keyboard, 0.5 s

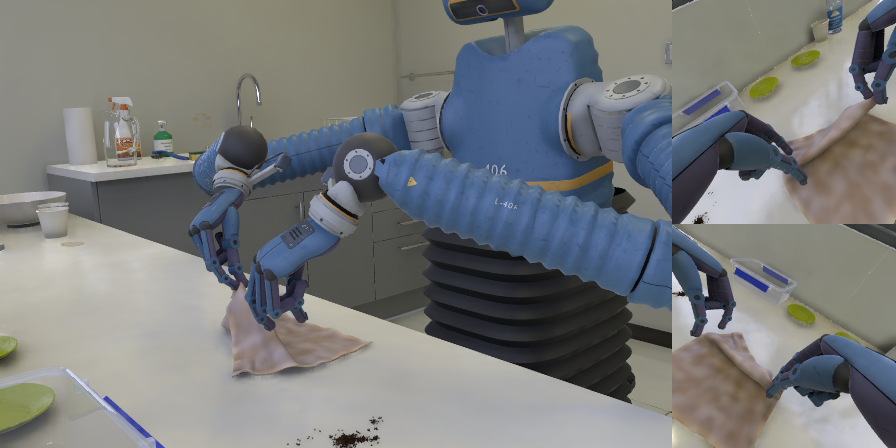R -167 262 984, 27 94 -22, -71 4 -71, 0, tips 17 35 144, 16 51 142, 6 37 68, -9 36 58. L -79 276 834, -9 94 33, 91 -6 41, 15, tips 16 -20 144, 15 -66 144, 5 -35 79, -9 -31 70. Camera 344, -1 18 98, 100 5 0

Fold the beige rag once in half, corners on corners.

L> a30 f15 s10 e15 l1 z2 thumb 0 0 1 middle 0 1 1
